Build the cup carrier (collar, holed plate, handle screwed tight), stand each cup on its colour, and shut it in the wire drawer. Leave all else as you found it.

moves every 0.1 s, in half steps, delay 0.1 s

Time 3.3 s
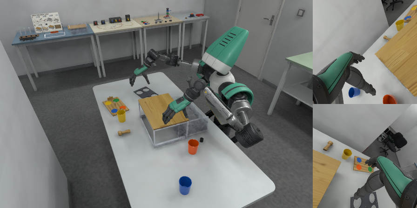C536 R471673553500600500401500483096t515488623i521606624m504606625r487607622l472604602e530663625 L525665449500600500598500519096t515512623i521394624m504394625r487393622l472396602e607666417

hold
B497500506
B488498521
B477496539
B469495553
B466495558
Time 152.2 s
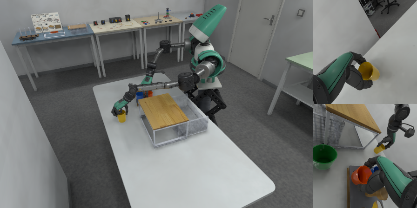C536 R482711578498600499459498409052t515512624i523580625m506578625r490543556l478542551e519655681 L438714518500600500598500518053t515489625i524421625m506422625r490460561l479460555e545650518

Rt500505500i500498500m500498499 L500490500
R500498500t500501500i500499500m500499500 L500472500t501491499i499505499r500499497l500500498
R500496500t500499500i500501500m500501500 L500446500
Rt500498500i500502500m500502500 L502418501
R502486501t500498500i500503500m500503500 L503406508r499499498l500499499
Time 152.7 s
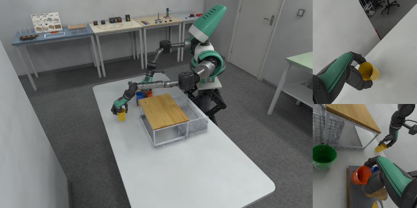C536 R482711578498600499459498409054t515510624i523581625m506579625r490543556l478542551e519655681 L438706518500600500598500518053t515489624i524421625m506422625r490459558l479460553e546647518

R501468503t500497500i500503500m500503500 L507410520498504499500e507464498
R501446515t500493500i500507500m500508500r500498504l501498502 L512430541498508499500
R500432540t500495500r500499504l500499503e499462538 L520454565500514500500i500505500r500499499l500499499
R500426562r500498507l501498505e501458558 L528476585500518500500
R501428577m500502500l500499503 L531490599500520500500
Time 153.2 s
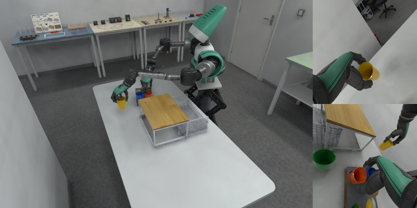C536 R482699583498600499459498409069t515504624i523588625m506588625r490542559l478541553e519648689 L441688529500600500599500511053t515489624i524420625m506422625r490458556l478459551e549641516

R500440590r500500504 L533498606501520498500
R499458600r500500502l500500502 L532500608501520498500
R498476606r500500502e525492593 L533500606500522500500
R499490611 L533500606500522500500e493492508
R499498615r500500502l501500502 L533498606503520499500e487490512
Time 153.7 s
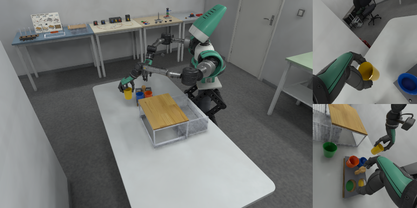C536 R482687608497600498459497409070t515504624i523589625m506589625r490541565l478540558e524645712 L449688557500600499600500492053t515489624i524420625m506422625r490458556l478458551e549640516

R499502617 L534498607503520499500e484490515
R499506615 L534500607501522498500e477490521
R501514611l500499501 L533502606500522500500e474492524
R500528603 L531504604500520500500e473492526
R498544591502500501500 L532506597501520498500e472494528
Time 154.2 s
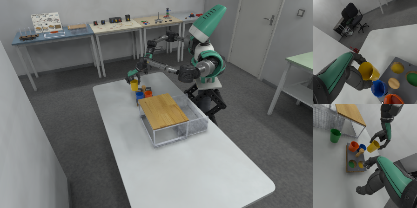C536 R482690641498600498459497409070t515504624i523589625m506589625r490541566l478539560e537649734 L459688588500600499596500471053t515489624i524420625m506422625r490458556l478458551e543638522

R498552572 L526522583501516498500e473502526
R500548551 L518544560502512501500e478512519
R499530530 L510552536502508501500e487512512
R500514513 L505550515
R501502503 L503536503
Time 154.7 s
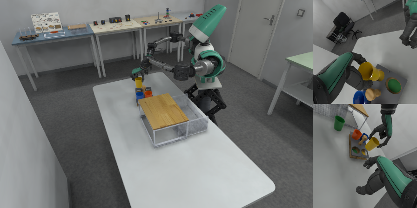C536 R482700653498600499459498409070t515504624i523589625m506589625r490541566l478539560e544653741 L463697602500600500592500462053t515489624i524420625m506422625r490458556l478458551e538640527

hold
L502504501
L500500500
hold
hold
hold
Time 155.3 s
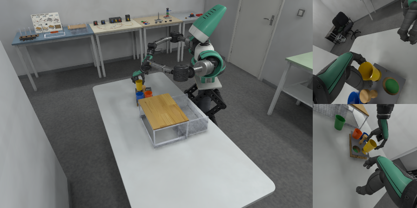C536 R482700653498600499459498409070t515504624i523589625m506589625r490541566l478539560e544653741 L463700602500600500592500462053t515489624i524420625m506422625r490458556l478458551e538641527

hold
L496508499502500501500
L493518497504500501500
L493526495
L497526497t502491500r500499500
L500528500
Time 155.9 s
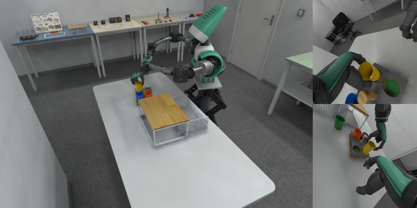C536 R482700653498600499459498409070t515504624i523589625m506589625r490541566l478539560e544653741 L462705602500600501592501462053t515489624i524420625m506422625r490457556l478458551e537643527

L502526501
L502524501
L500520500
L500512500
hold
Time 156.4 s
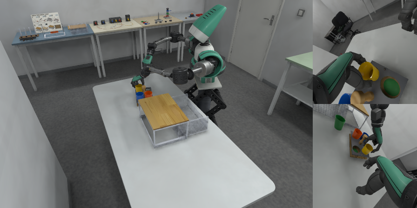C536 R482700653498600499459498409070t515504624i523589625m506589625r490541566l478539560e544653741 L462711602500600501592501462053t516489625i524420625m506422625r490457556l478458551e537646527

hold
Lt500491499
Lt500493500i499504500m500503500
L500498500t500498500i500501500m500501500
L500496500t500501500i500499500m500499500
Lt500501500i500499500m500499500
L500494500t500502500i500498500m500498500
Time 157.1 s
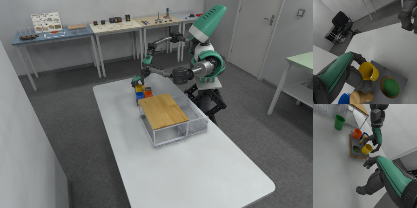C536 R482700653498600499459498409070t515504624i523589625m506589625r490541566l478539560e544653741 L462711602500600501592501462056t516491625i524419626m506421625r490457556l478458551e537646527

L500480500t500502500i500497500m500497500
L500458500t500505500i500494500m500493500r500501501l500501501e505478498
L500432500t500510500i500489500m500488500r500500503e508470497
L503416499500502500500t499508500i500490500m500489500r500502506l501502505e508466497
L512416492501510498500r500501504l501501504
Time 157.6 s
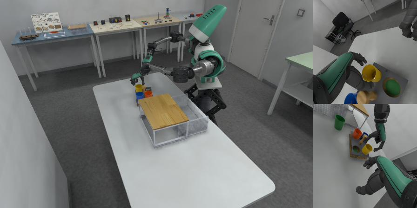C536 R482700653498600499459498409070t515504624i523589625m506589625r490541566l478539560e544653741 L461700602499600502592501462073t516498625i524410626m506411625r490457558l478459552e538640526

L523428483498522499500m500497500r500503504l501502504
L538454472500540500500r500502503l500500504
L555480461500556500500r500501503
R501500498 L565496452500564500500r500500502
L566500450500568500500r500500502l501500501
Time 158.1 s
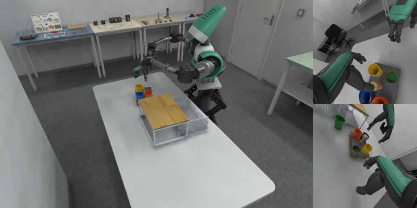C536 R482700653498600499459498409070t515504624i523589625m506589625r490541566l478539560e544653741 L471687595500600501575501433080t515501625i524406626m506406625r490460564l478461559e549642516

L565502452500568500500r500499502e542520469
L565502452498568499500e540514472
L568500451499568497500e530512482
L570504451499570497500e528514483
L566500450501570498500
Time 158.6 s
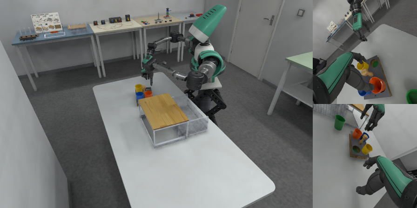C536 R482700653498600499459498409070t515504624i523589625m506589625r490541566l478539560e544653741 L489687582500600501522501402080t515501625i524406626m506406625r490460566l479461559e559646509

L566504450499568497500
L566500450498568499500
L567504453498568499500
L562512455499562497500
L555522461499556497500
